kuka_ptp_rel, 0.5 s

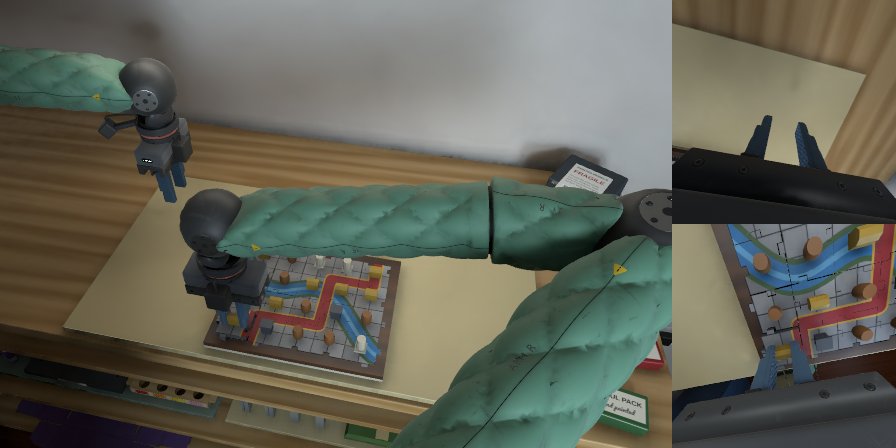R joints 106 37 -102 135 -84 80 -87, 502 -44 49, 0 0 -100, 7 -100 0, 19. L joints 114 44 -111 113 -76 80 -21, 708 158 95, 0 0 -100, 100 7 0, 34. Torso joints 502. Camera 77 -316 733, 69 18 -70, 27 -96 2

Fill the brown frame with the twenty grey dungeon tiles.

R: PTP_REL {A1 -0.21, A2 0.13, A3 -0.09, A4 -0.15, A5 -0.08, A6 0.08, A7 0.04}
R: GRIP(0.0)
